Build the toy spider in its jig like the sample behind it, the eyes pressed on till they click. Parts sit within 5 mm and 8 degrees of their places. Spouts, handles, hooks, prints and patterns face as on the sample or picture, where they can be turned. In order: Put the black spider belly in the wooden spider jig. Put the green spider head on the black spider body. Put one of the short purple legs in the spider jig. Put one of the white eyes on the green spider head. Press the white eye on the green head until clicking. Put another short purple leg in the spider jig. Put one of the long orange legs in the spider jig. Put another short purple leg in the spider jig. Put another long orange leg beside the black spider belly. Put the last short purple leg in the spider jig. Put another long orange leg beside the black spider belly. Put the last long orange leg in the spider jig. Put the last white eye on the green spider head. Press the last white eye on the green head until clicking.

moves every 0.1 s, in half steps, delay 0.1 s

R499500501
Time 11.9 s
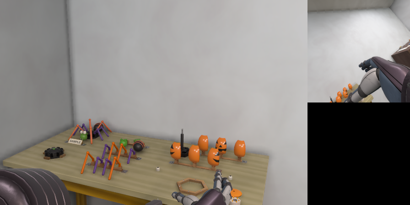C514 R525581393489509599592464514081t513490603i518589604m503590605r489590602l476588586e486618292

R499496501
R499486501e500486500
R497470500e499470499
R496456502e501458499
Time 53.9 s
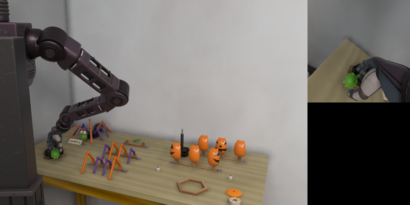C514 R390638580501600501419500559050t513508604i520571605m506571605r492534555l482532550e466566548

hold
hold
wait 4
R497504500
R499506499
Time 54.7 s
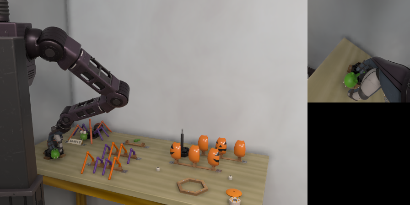C514 R390639580500600500421500562050t513508604i520571605m506571605r492534555l482532550e466567547

R499508499
R500510500
R501510501
R501510501
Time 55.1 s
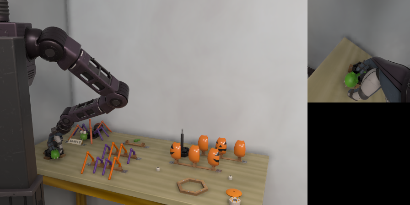C514 R390640580500600500421500562050t513508604i520571605m506570605r492534555l482532550e465567547

R500512503
R499514504m499502501
R500516503m499504502
R501518501
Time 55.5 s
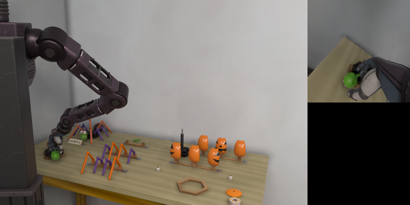C514 R390641581499600501421499561048t513508604i520571605m505566603r492534555l482532550e465568547

Rm499507504
Rm500509504
Rm500510505
R503516500m500511505
Rm500512505
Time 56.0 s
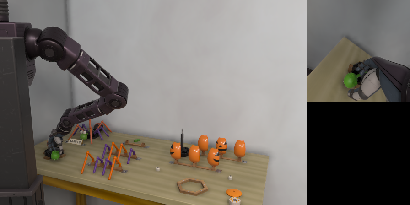C514 R389641581499600502421498561047t513508604i520571605m505566603r492534555l482532550e465568546

R497512503m500510503
hold
R499510504m500510502
R498512506
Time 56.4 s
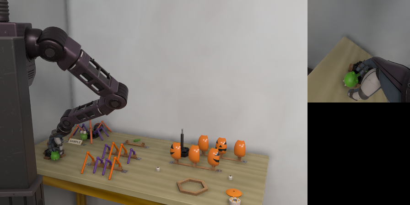C514 R390642581499600501421498562049t513508604i520571605m505569606r492534555l482532550e464568546

Rm500511501
hold
Rm500502499
Rm500498499
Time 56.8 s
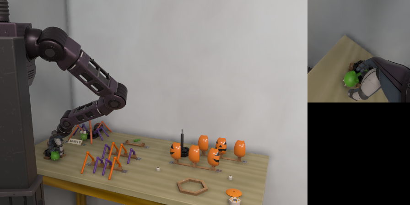C514 R389644582500600500421500562054t513508604i520571605m505578607r492534555l482532550e464569547

Rt500507501i500494500m500500499
R497498500t500511500i500488500m500491499
R497496500t500510500m500489499
R499484499503498500500t500503500i500494500m500489499e509488505
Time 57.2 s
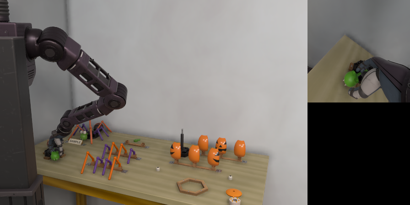C514 R389644582500600500421500562045t513513605i520565606m505577606r492534555l482532550e464569547

R507468495506494502500t500503500m500501500
R518450489507492504500t500507499i500496499m500497499
R533438481507492504500t501509498i500495499m500497499r500500498l500501499
R552434471507492504500t500499500i500501500m500495500r499500500l501500500
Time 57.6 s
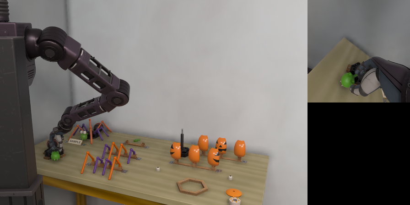C514 R391637581499600503419497559032t513520604i520559605m505570605r492534555l482532550e468565547

R567436463509492505500t500501500i500501500m500498500
R579448455509490505500t501512497i499495499m500494499r500500499l500500499
R588464452509490505500t500497500i500501500m500495500r500500501l500500501
R593478449507490504500
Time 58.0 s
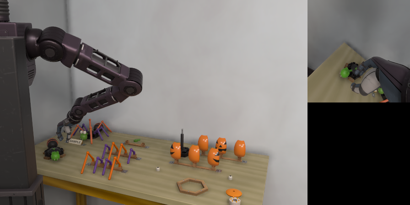C514 R404625574495599510416491553023t513525604i520557605m505565605r491534555l482533549e481551538

R589490451509492502500t499494502i500503501m500500501r500500501l500500501
R568498462506494502500t499496501i500502500m500498500
R545502476504496501500i500501500m500498500
R530504484503496500500t500498500
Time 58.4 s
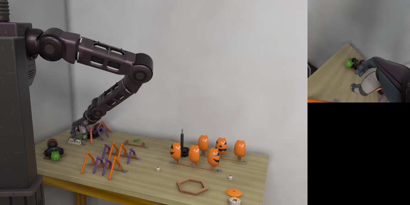C514 R422621565492599515413485548026t513521604i520558605m505561605r492534555l482533550e490537525

R529504485503498500500
R529504485501498501500
R529506483501496501500
R534510479504496501500
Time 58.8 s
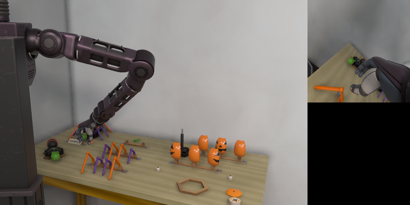C514 R428622561491598517412484546027t512520604i520559605m505559605r492534555l482533550e491534519

R541514478504496501500
R548518476506496500500
R544522480507496501500
R537532485509494502500
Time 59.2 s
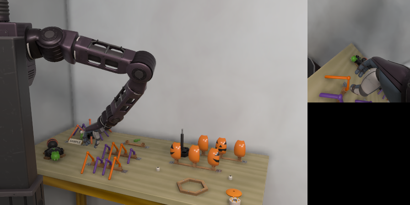C514 R437625557489598519411482542027t512519604i520559605m505559605r492534555l482533550e491535509

R525538490509492502500
R510536498507494501500
R502526504503496500500
hold
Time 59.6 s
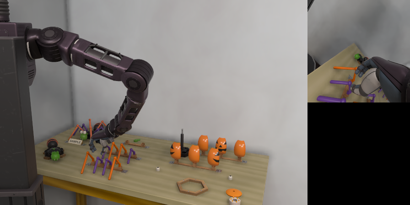C514 R443631555486596524410478537027t513519604i520559605m505559605r492534555l482533550e488542502

R497502503500500500500
R497500500
hold
R499502501
